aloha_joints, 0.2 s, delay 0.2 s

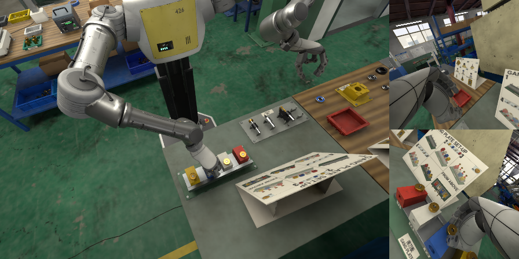R joints 91 36 -109 95 -134 39 -98, 618 -31 109, 1 -1 -100, 91 42 0, 26, tips 15 29 134, 26 71 135, 7 71 135, -11 43 71. L joints 99 89 -97 133 -125 102 -40, 499 422 360, 35 15 -93, -25 -94 -24, 33, tips 15 -26 134, 26 -75 135, 7 -75 135, -11 -43 71. Torso joints 839. Base. Camera 904 -131 880, -54 11 -84, 33 94 -9
[1.734, 1.561, -1.694, 2.320, -2.181, 1.772, -0.694, 0.31, 0.015, -0.026, 0.134, 0.026, -0.075, 0.135, 0.007, -0.075, 0.135, -0.011, -0.043, 0.071, 1.581, 0.635, -1.898, 1.659, -2.334, 0.677, -1.702, 0.25, 0.015, 0.029, 0.134, 0.026, 0.071, 0.135, 0.007, 0.071, 0.135, -0.011, 0.043, 0.071, 0.839, 0.000, 0.000, 0.000]

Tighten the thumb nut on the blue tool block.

[1.735, 1.559, -1.693, 2.321, -2.180, 1.773, -0.693, 0.32, 0.014, -0.027, 0.134, 0.026, -0.076, 0.135, 0.007, -0.075, 0.135, -0.011, -0.044, 0.071, 1.575, 0.637, -1.895, 1.656, -2.337, 0.676, -1.695, 0.08, 0.015, 0.038, 0.132, 0.025, 0.065, 0.134, 0.007, 0.066, 0.134, -0.011, 0.043, 0.069, 0.839, 0.000, 0.000, 0.000]
